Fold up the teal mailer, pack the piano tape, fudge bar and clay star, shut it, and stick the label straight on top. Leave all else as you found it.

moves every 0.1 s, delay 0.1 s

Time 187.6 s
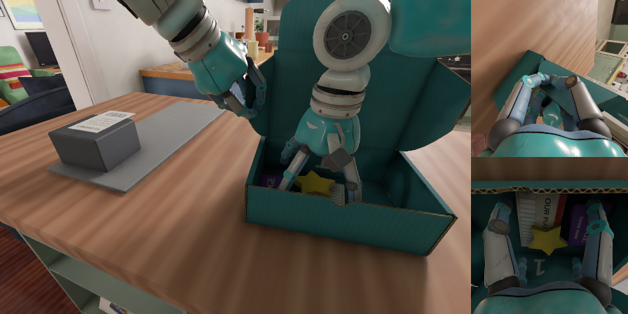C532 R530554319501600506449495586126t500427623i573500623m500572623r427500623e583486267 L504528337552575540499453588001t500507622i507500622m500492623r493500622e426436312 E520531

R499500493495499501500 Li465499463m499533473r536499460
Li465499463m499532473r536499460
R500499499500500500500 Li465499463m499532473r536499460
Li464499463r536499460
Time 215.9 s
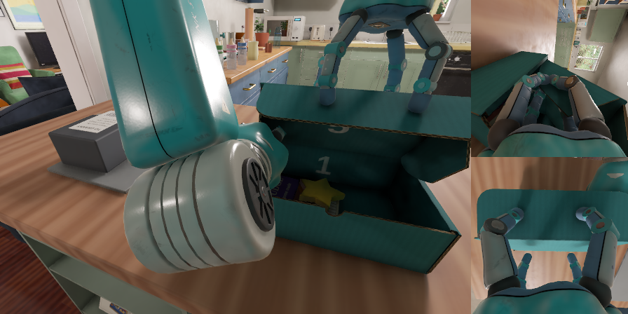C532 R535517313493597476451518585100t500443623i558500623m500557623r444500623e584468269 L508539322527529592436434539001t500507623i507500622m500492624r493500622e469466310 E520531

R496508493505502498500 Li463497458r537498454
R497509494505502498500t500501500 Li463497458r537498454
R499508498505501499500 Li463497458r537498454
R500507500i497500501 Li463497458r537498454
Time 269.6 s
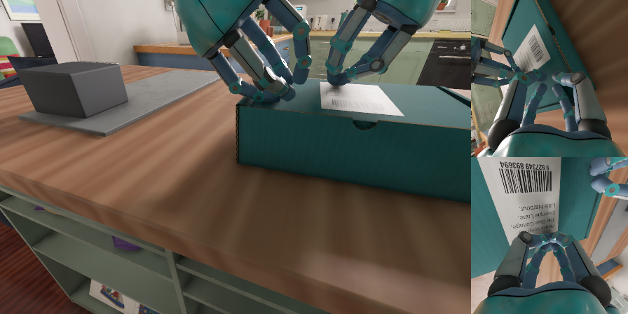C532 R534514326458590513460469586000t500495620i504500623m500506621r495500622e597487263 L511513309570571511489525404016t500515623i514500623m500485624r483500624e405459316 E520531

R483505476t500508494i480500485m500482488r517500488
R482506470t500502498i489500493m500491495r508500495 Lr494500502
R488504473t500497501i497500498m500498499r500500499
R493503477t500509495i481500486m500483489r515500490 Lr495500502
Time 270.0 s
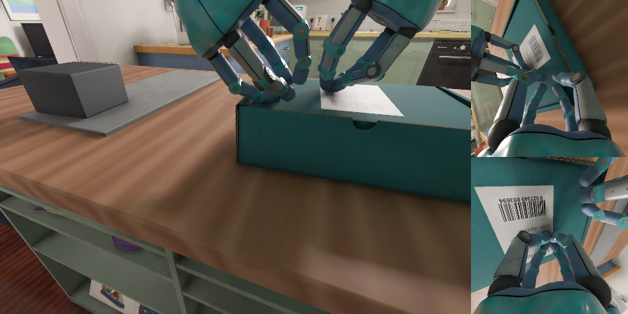C532 R529514319458590514461468586000t500493620i505500623m500507622r495500621e599489262 L511513310570571511489525404016t500515623i514500623m500485624r483500624e405459316 E520531

R494504478t500518487i468500471m500470474r528500476
R494503479t500522484i464500464m500465468r532500470
R494503479i465500465
R495503484 Lr495500501
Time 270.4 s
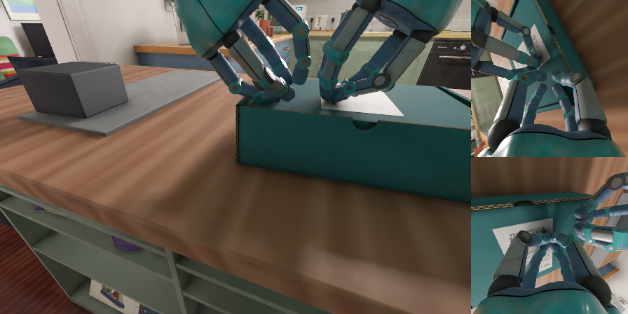C532 R526515309458590514461468586000t500495619i504500622m500506621r495500621e602492259 L511513309570571511489525404016t500515623i514500623m500485624r484500624e405459316 E520531

Lr496500501
Rr532500470
Rt500521484i464500465m500466469
Lt500501500i501500500m500499499r495500501
R503490497t500516488i470500472m500471475r527500476 L499490500t500509500i510500500m500491500r486500501
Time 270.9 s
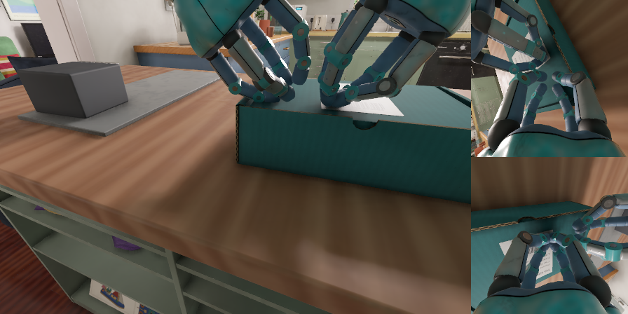C532 R525515306458590514461468586000t500495619i504500623m500506621r495500621e602492259 L511513309570571511489525404016t500515623i514500623m500485624r484500623e405459316 E520531

R509471494t500499498i492500490m500492492r506500493 L497475500t500516500i517500500m500483500r476500500
R523461487t500481503i519500499m500518501r481500501 L487465499t500514500r483500499
R541466477t500476504i527500501m500525502r474500503 L473465499r494500499
R552472472t500479504 L463468499r502500499
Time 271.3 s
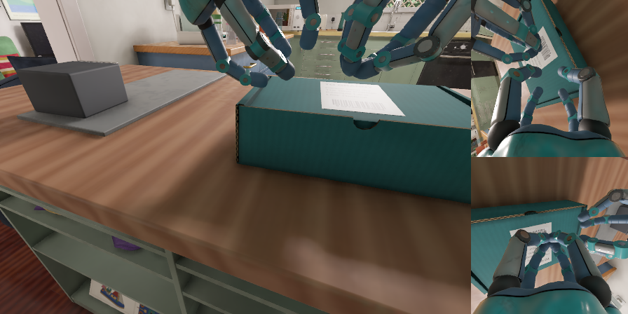C532 R532503302458590514461469586015t500484621i511500621m500513621r488500620e610486255 L507503310570571511490525404045t500530623i529500623m500471623r465500624e397450311 E520531

R555473472499500500500r486500502 L460470500
R540480479 L470478500r502500500
R517491490 L486490499
hold
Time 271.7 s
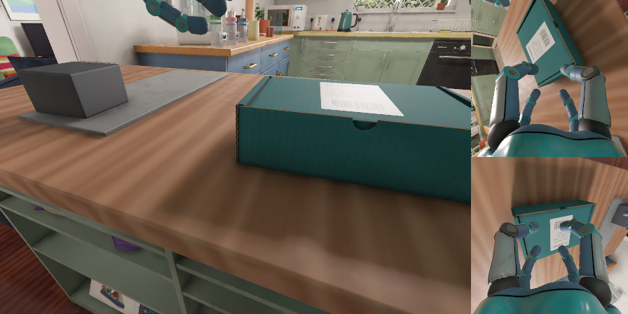C532 R551494293458590513461469587048t500469623i531500623m500531623r470500623e621483245 L493492310570571511490525404050t500532623i531500623m500468623r468500623e385446302 E520531

hold
hold
hold
hold
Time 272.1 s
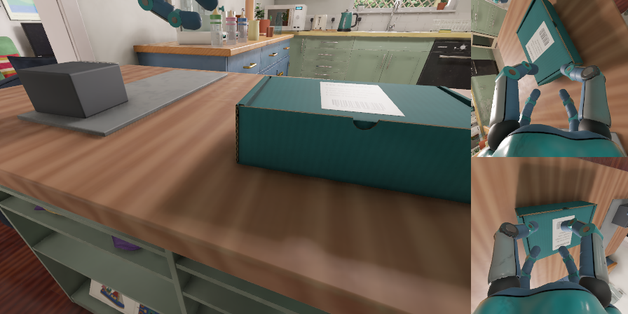C532 R552494292458590513461469587049t500469623i532500623m500531623r469500623e621483245 L493492310570571511490525404050t500532623i531500623m500468623r468500623e384446301 E520531

hold
R500498499 L499499499
hold
hold
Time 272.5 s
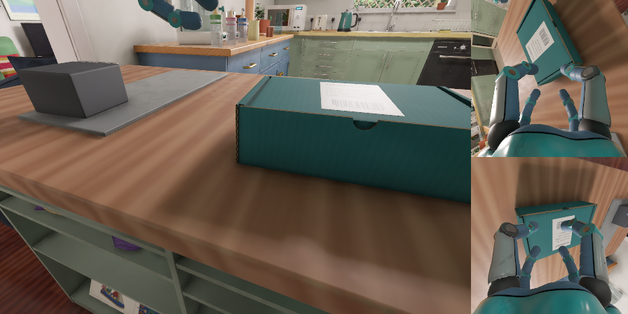C532 R552494292458590513461469587049t500469623i532500623m500531623r469500623e621483245 L493492310570571511490525404050t500532623i531500623m500468623r468500623e384446301 E520531

hold
hold
hold
hold
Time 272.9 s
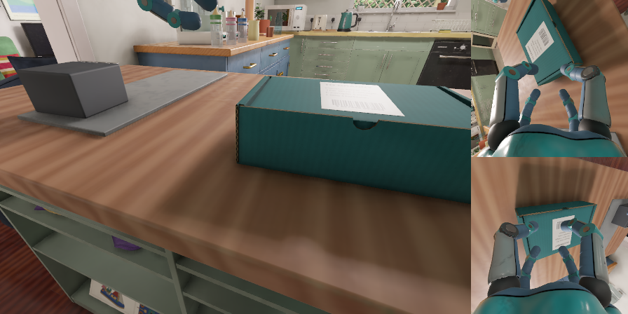C532 R552494292458590513461469587049t500469623i532500623m500531623r469500623e621483245 L493492310570571511490525404050t500532623i531500623m500468623r468500623e384446301 E520531

hold
hold
hold
hold
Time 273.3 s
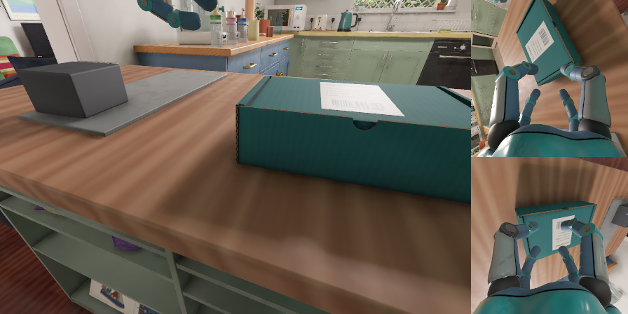C532 R552494292458590513461469587049t500469623i532500623m500531623r469500623e621483245 L493492310570571511490525404050t500532623i531500623m500468623r468500623e384446301 E520531

done
